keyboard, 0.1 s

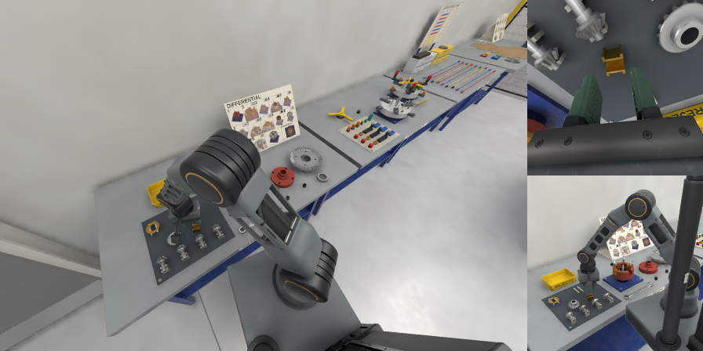R -276 641 295, -1 100 1, -97 -1 -22, 37. Base. Camera 1564, 0 77 63, 100 0 0

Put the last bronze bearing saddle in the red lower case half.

> f9 s1
